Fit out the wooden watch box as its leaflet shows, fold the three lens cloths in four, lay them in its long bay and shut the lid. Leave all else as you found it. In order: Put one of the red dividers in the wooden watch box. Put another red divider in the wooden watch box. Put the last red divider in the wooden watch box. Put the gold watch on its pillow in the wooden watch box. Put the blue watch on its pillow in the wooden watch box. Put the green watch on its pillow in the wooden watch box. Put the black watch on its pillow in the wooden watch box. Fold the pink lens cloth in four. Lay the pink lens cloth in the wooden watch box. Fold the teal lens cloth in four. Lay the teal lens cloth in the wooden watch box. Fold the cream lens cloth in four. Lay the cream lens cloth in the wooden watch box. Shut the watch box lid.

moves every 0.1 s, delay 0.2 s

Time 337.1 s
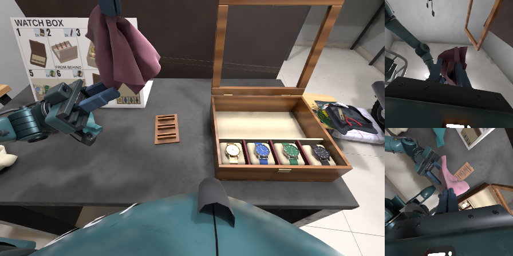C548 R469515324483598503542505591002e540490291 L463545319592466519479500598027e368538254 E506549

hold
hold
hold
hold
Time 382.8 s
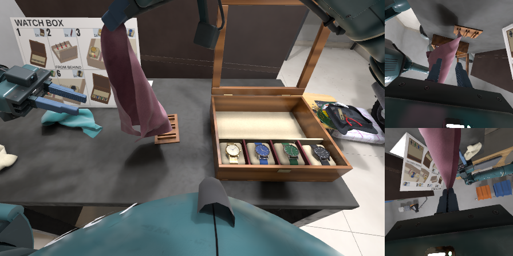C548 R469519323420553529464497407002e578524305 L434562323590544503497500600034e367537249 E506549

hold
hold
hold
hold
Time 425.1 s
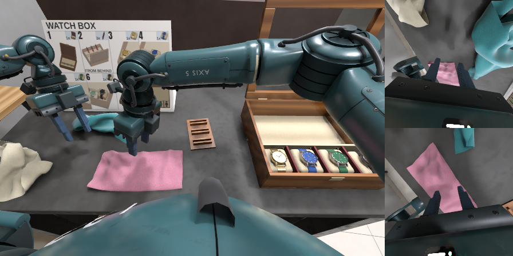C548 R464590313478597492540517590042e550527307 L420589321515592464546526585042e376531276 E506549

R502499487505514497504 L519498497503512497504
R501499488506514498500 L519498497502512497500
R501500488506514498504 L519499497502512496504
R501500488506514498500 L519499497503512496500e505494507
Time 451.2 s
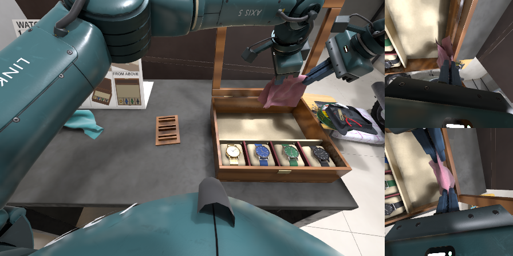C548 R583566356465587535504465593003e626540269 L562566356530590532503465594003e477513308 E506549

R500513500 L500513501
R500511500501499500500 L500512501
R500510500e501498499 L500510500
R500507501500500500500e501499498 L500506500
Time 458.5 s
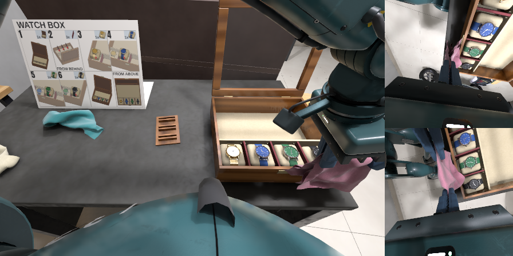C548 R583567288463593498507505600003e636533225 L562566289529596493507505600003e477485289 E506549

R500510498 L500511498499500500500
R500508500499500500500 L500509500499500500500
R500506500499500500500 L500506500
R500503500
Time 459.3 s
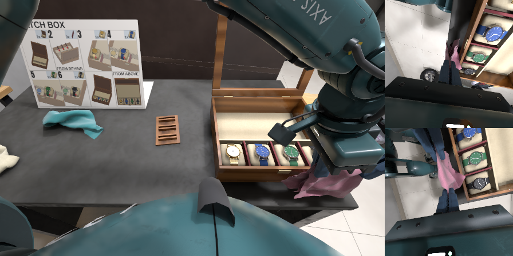C548 R583572287464593495507509599003e636533224 L562572288529595490507509599003e479487291 E506549

hold
hold
hold
hold
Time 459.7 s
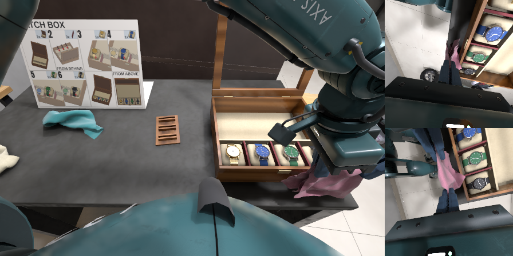C548 R583572287464593495507508599003e636533224 L562572288529595490507509599003e479487291 E506549

R500500498498501500500 L499500499497501501500
R499500495495503501500 L499500498495503501500
R498500493492505501500 L499499496493505501500
R497500491491505501500 L498499495491506501500
R497500491491505501500 L498500495491505501500
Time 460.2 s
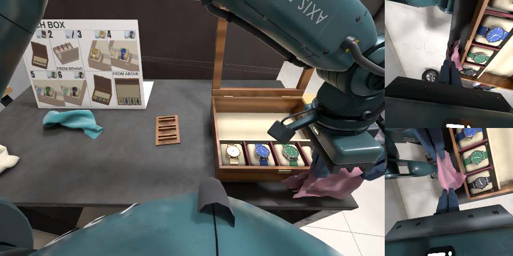C548 R583572286463593493509512599003e636533224 L562572287528595486509512599003e479489293 E506549

R498500492492505501500 L499501496491505501500
R499502494493504501500 L499502496493504501500
R499505496494502501500 L499505498495502501500
R499507498496501501500 L500507499496501501500
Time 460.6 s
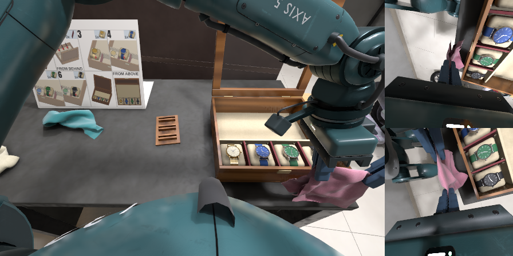C548 R582572282461591484517524596003e636534225 L561572285525593471517525595003e478495298 E506549

R500507499497501501500 L500507499496500501500
R501506500498500501500 L500506499
R500504500 L500504500499500500500
R500502500499500500500 L500502500
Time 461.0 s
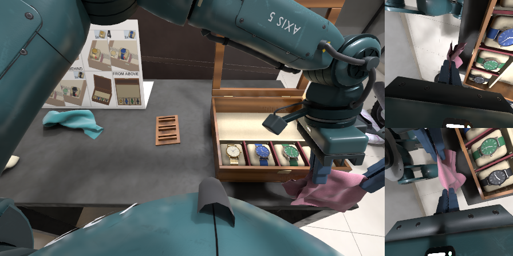C548 R581575281459589479519531593003e636534226 L561575285523591465518532593003e478500301 E506549

hold
hold
hold
hold
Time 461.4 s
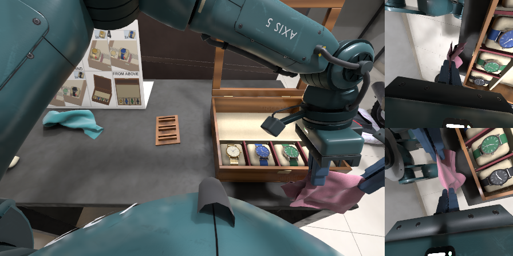C548 R582576281459588477518533593003e636534226 L561576285523590464518533593003e478501301 E506549

hold
hold
hold
hold
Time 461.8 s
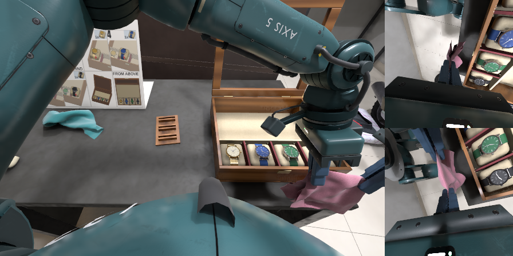C548 R582576281459588477518533593003e636534226 L561576285523590464518533593003e478500301 E506549

hold
hold
hold
R500500503501499500500 L500501503
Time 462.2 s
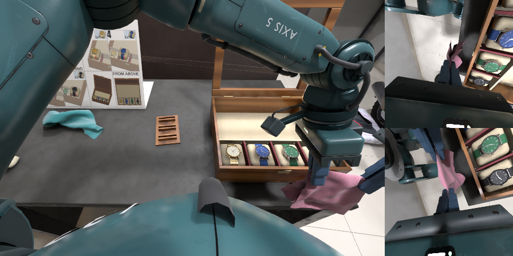C548 R581576281459588477518533593003e636534226 L561576285523590464518533593003e478500301 E506549

R501501507501498500500 L501501506501499500500
R502502511501497500500 L501501509501497500500
R502502513502497499500 L501502511502496500500
R502502515502497499500 L501502513502496499500
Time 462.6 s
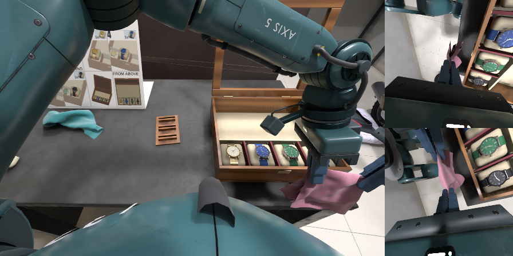C548 R582576282459588477517532593003e636535228 L561576286523591464518532593003e478501301 E506549

R502502515502497500500 L502502513502497499500
R502502515502497500500 L502502513502497500500
R502502516503497500500 L501502513502497500500
R501502516503497500500 L500502514503497500500
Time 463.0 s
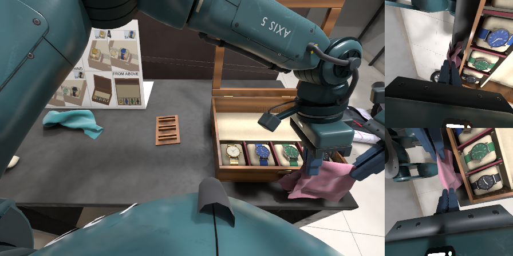C548 R583577288461589478513529595003e636536234 L562577291526591468513529595003e478501302 E506549

R500502516502497499500 L500502515503497500500
R501502517502497499500e499500516 L501502515503497500500
R501502518503498500500 L501502516502497499500
R500502518503498500500 L500502516502498499500
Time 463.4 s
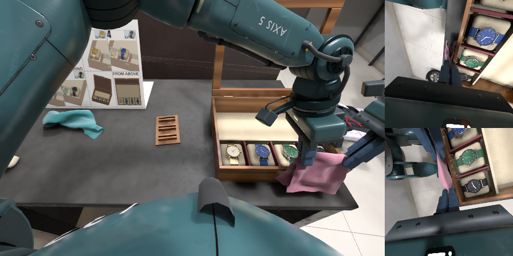C548 R583577295462590479509526596003e636538240 L562577297527592473509526596003e478501302 E506549

R499502517502498500500 L500502516502498500500
R500502517502498500500 L500502516502498500500
R500503517503498500500 L500503516503498500500
R500503517 L500503516
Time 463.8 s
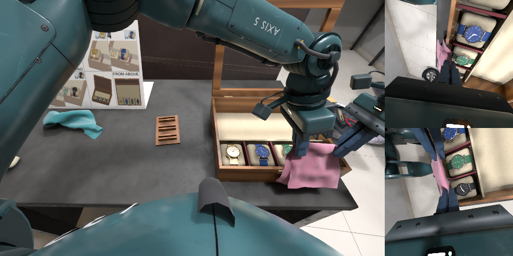C548 R583579303463591481505523597003e635539246 L562579304528593477505523597003e478502302 E506549

R500503517502499500500 L501503516502499500500
R500503517502499499500 L501503516502499500500
R500503516503499499500 L500503515503499500500
R500504516503499500500 L500504515503499500500
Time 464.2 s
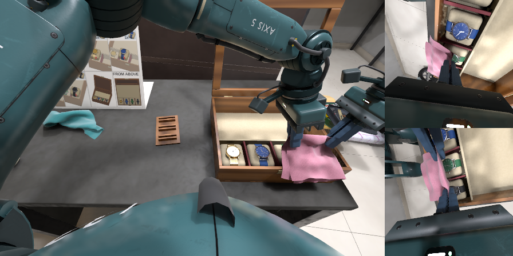C548 R583580310463591483503520598003e633540252 L562580311528594480503520598003e478503303 E506549

R500504516 L500504515502499500500
R500504515502499500500 L500504514501499500500
R500504514502499500500 L500504514502499500500
R501505514502500500500 L500505514
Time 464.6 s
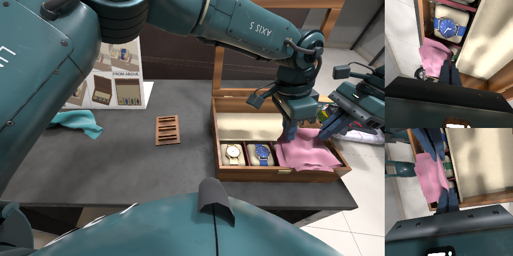C548 R583581317464592485502516599003e631541257 L562581317529594484502516599003e479506304 E506549

R500505515502499500500 L501505514502499500500
R500505514502499500500 L501505514502499500500
R500506513 L500505513502500499500
R500506512502500500500 L500506512502500500500
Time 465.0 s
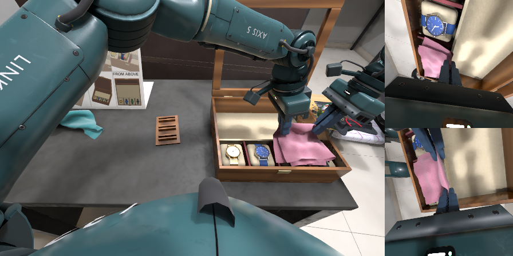C548 R583583323464592488501514599003e630543261 L562583323529595486501514599003e480508304 E506549

R500506512 L500506512
R500507511502500500500 L501507511501500500500
R500508511 L500507511502500499500
R500507510501500500500 L500506510
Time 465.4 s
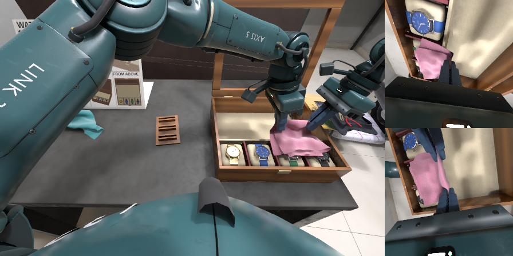C548 R583586329464593490500511599003e628544265 L562586329529595489500511599003e481511305 E506549

R500505508501500500500 L500505508501500500500e500510503
R500504506e499498503 L500505507e500510503
R500503505501500500500 L500503505501500500500e499509504
L500501503e499504502
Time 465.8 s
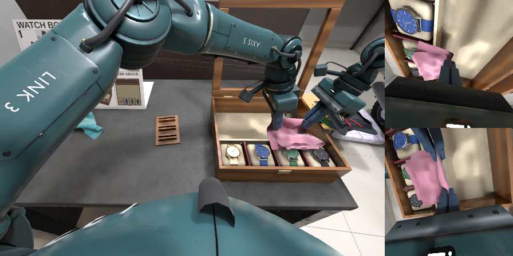C548 R583588333464593491500510600003e626545267 L562588333529595491501510600003e481515306 E506549

hold
R500500500
hold
L500501500
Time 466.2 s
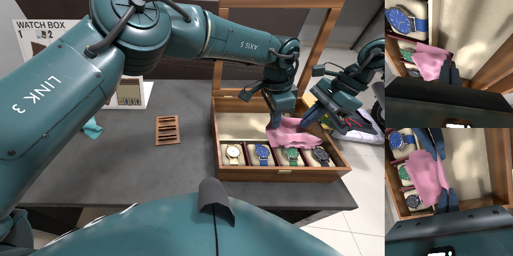C548 R583589334464593492500509600003e626544268 L562589334529595491501509600003e481517307 E506549

R500501502501500500500 L500502502
R500502505 L500503504501500500500
R500504507502500500500 L500504507502500500500
R500505508503500500500 L501504509503500500500
R500506509503500500500 L501505509503500500500
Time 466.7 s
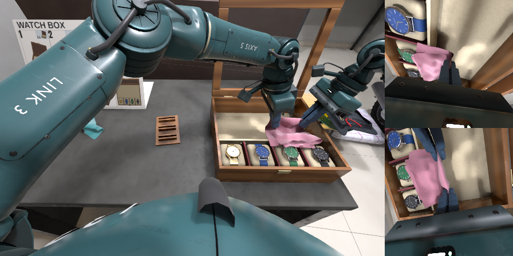C548 R583590335464593493500508600003e626545269 L562590335529595492501508600003e481518307 E506549

R500505509502500500500 L500505509503500500500
R500505509503500500500 L500505509503499500500e499508502
R500506509503500500500 L500505509503499500500
R500506508503500500500 L500506508502500500500
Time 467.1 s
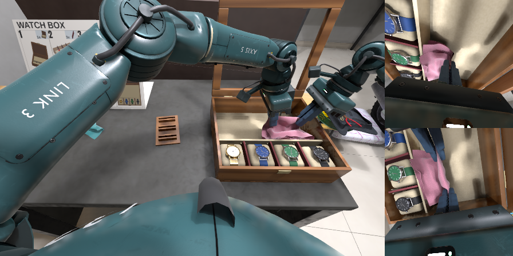C548 R583592339464593496500504600003e625546270 L562592339529596496501504600003e482520307 E506549

R500506507503500500500 L500506507503500500500
R500506506503500500500 L500506506503500500500
R500506506503500500500 L501506505503500500500e500508502
R500506506 L500506506503500500500
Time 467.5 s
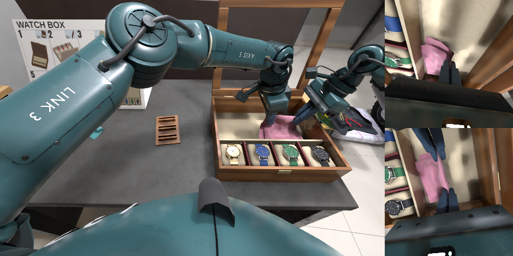C548 R583594342464593500500500600003e624547271 L562594342529596500500500600003e483523307 E506549

R500506505502500500500 L500506506
R500506504503500500500 L500505505502500500500
R500505503 L500506503503500500500
R500505503502500500500 L500506502
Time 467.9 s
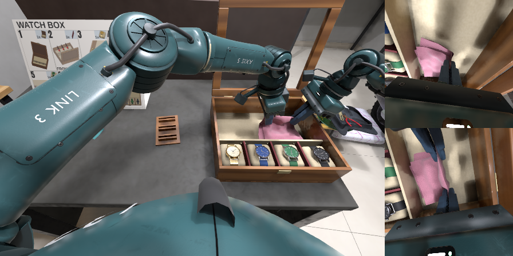C548 R583597345463593503500497600003e624548271 L562597345529596503500497600003e483525308 E506549

R499505503502500500500 L500505503502500499500
R500505502502500500500 L500505502
R500505501 L500505501501500500500
R500504501501500500500 L500504501501500500500
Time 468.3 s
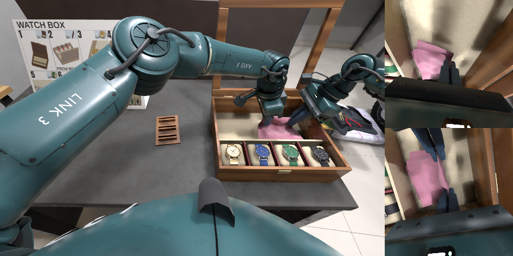C548 R583599346464593506500493600003e624549271 L562599346529595506500493600003e483526308 E506549

L500502501501500500500
R500502500 L500501501
hold
hold
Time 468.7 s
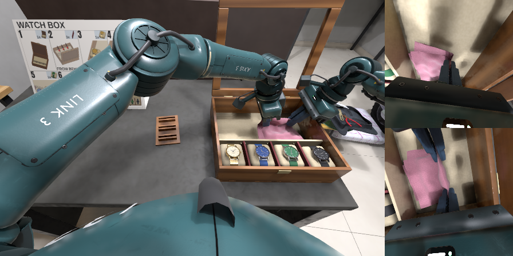C548 R583601347463593508500492600003e624549271 L562601346529595508500492600003e483527308 E506549

hold
R500500500501500499509 L500499500501500500509
R500499501501500499522 L500498501501500500522
R500498501501500500500 L500498501501500500500
R500497502 L500498501501500500500
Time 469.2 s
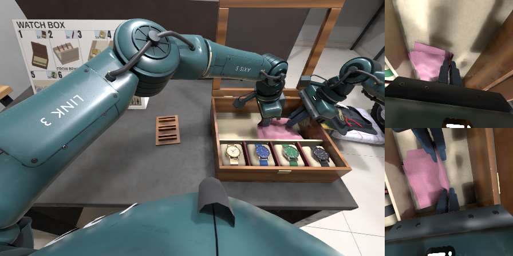C548 R583601347464593508500491600009e624549270 L562601346529595508500491600009e483527308 E506549

R500498501501500500500
hold
hold
hold
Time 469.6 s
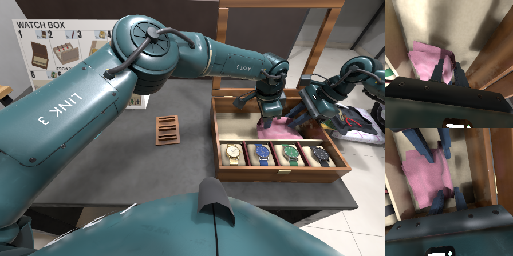C548 R583600347464593510500490599025e624549270 L562600347529595509500490599025e483526308 E506549

hold
R500499501501500500500 L500498502501500500500
R500497503502500500500 L500497503503500500500e497501502
R500496505504500500500 L500496505504500500500e497501502
R500495506505500500500 L500495506504500500500e498499501
R501494506505500500500 L500493506505500500500
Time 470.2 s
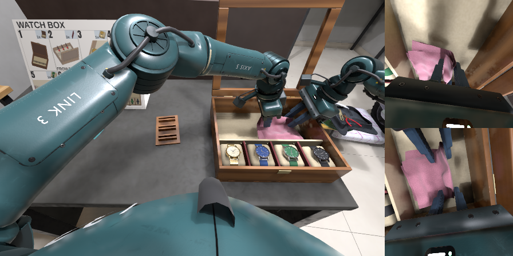C548 R583599348464593511500488599025e624549270 L562599348529595511500488599025e482526308 E506549

R501493505504500500500 L500493505505500500500
R500492504504500500500 L500493504504500500500
R500491504503500500500 L500492504503500500500
R500490503503500500500 L500490503502500500500
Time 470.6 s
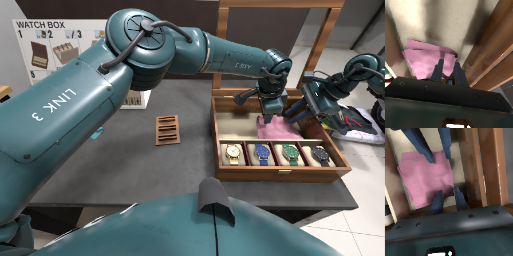C548 R583597350464592517500481598025e625548269 L562597350529594518500481598025e482524308 E506549

R500489502 L500489502502500500500
R500487499501501500500 L500487499
R500485497 L500485497
R500484495 L500484495
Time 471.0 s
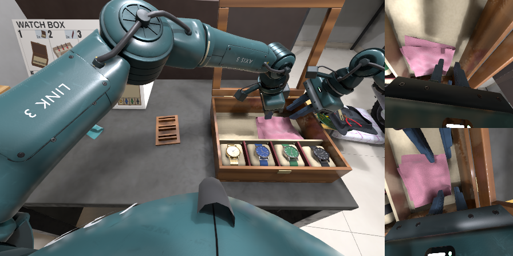C548 R583593351464591521500477597025e625547269 L562593351529593521501478597025e481521308 E506549

R500484494499501500500 L500484494499501500500
R500484494 L500483495498501500500
R500485495499500500500 L500485495
R500488496 L500489496499501500500
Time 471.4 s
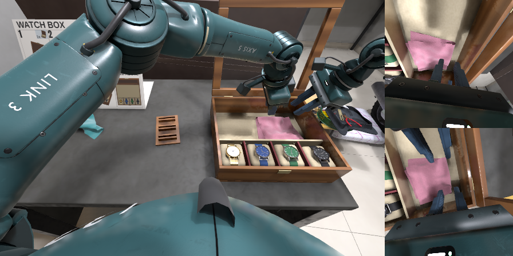C548 R583586349464591522501477597025e626545267 L562586349529593521501478597025e480516307 E506549

R500492497499501500500 L500492497
R500496498
R500499499499500500500
R500500500
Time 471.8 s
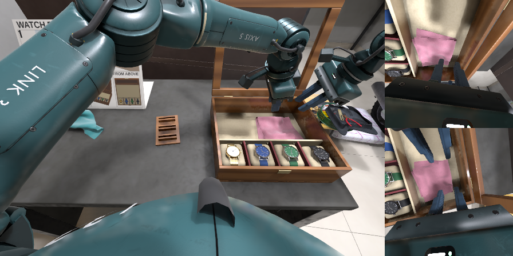C548 R583581348465591521502479598025e627543267 L562581348530594519502479598025e479514307 E506549

hold
R499499500 L500499499
R498496496 L499496496499500500500
R497493492499501500500 L497492493498501500500
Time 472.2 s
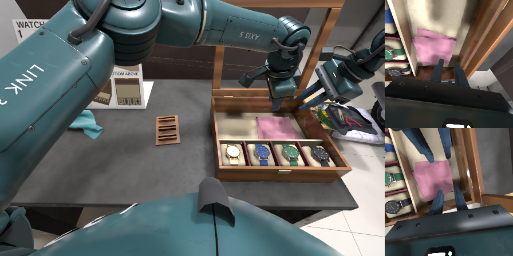C548 R583580347464591520502479598025e627543267 L562581348529594519502479598025e479513307 E506549

R496488488497502500500 L495488489497502500500
R495485485496502501500 L494486486497502500500
R494484483496501501500 L494484485497501500500
R494484483497501500500 L494484484496502501500
